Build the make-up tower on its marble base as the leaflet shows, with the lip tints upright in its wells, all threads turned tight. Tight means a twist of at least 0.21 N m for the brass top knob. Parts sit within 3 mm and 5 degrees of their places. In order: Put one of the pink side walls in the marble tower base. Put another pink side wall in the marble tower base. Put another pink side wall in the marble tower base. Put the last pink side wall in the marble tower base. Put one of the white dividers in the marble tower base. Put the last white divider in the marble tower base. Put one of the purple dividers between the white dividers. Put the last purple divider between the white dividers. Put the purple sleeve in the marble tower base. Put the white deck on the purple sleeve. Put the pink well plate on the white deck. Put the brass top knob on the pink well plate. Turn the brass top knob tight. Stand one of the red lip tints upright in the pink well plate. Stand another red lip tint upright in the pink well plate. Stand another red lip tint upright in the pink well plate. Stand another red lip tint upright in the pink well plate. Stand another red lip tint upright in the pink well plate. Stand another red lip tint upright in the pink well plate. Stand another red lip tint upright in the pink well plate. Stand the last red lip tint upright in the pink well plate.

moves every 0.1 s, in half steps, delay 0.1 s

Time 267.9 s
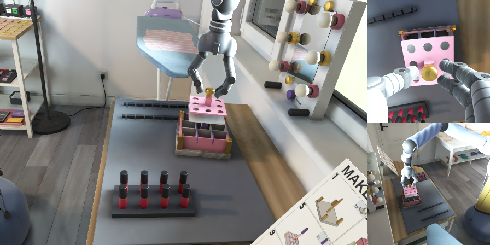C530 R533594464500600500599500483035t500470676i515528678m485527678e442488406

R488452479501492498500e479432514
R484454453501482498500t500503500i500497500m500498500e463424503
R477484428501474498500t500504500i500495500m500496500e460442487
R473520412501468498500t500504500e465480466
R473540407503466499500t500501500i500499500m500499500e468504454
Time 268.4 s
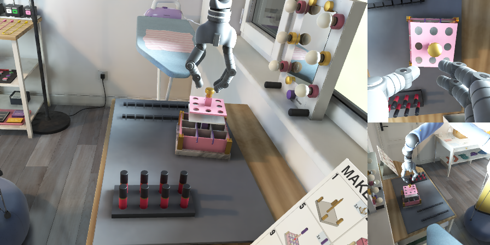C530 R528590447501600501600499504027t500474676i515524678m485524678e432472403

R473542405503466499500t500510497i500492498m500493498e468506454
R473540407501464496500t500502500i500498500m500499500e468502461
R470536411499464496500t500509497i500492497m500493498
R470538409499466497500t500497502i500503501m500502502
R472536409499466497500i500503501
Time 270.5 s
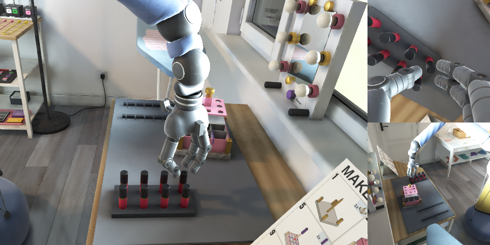C530 R515624397505600504576494565023t500477677i515522678m485522678e417474384

R497516501
hold
hold
R496494499t500505500i500496500m500496500
Ri500495500m500495500
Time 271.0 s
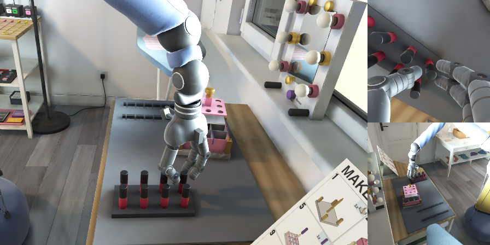C530 R515626397505600504576494565023t500477677i515522678m485522678e418475384

Rt500505500i500495500
Rt500505500i500495500m500495500
Rt500505500i500495500m500495500
Rt500505500i500495500m500495500
Rt500501500i500498500m500495500
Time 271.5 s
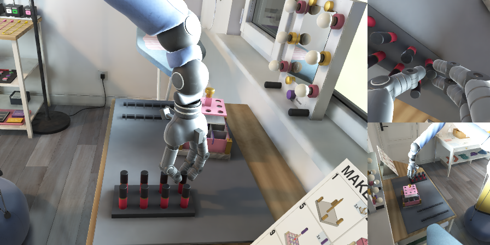C530 R515626397505600504576494565009t500484677i515516678m485516678e418475384

Rt500503499i500498499m500499499
Rt500506497i500496498m500497498
Rt500509496i500494497m500496497
Rm500495498
Ri500493498
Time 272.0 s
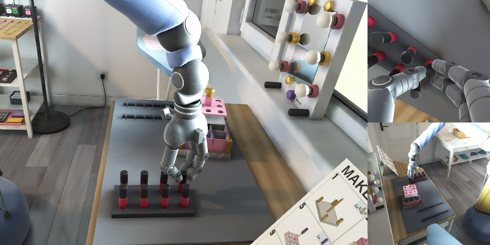C530 R515626397505600504576494565006t500485676i515515678m485514677e418475384

hold
hold
R498474499
R497448501
R499416508500498500500
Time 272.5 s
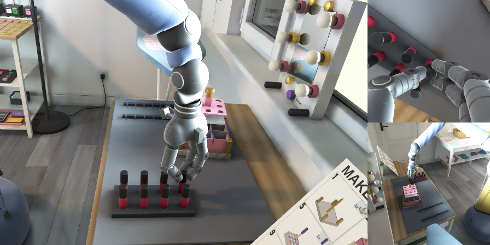C530 R515623397505600504576494565006t500486676i515514678m485514677e416472384

R504398520502496501500
R513394538502494501500
R522408555500492500500e514468536
R531430575500490500500e530480545
R535446587501488503500
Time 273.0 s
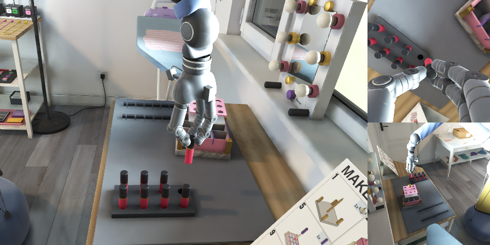C530 R520597409505600504572494569006t500486676i515514678m485514677e414460391

R539460596502486501500
R539468601502486501500
R539474601502486501500
R540474599503484499500e553508557
R539474603503484499500e551504563
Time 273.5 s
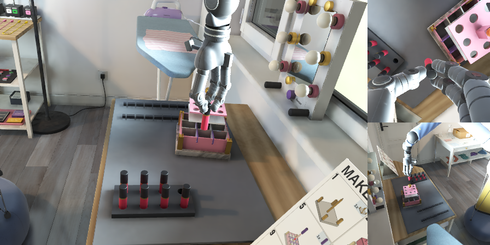C530 R531590436503600506562494578006t500486676i515514678m485514677e425460405

R537472600503486499500e550506566
R539474601503486499500
R537480594503486499500
R527500567503490499500
R513520538501494498500
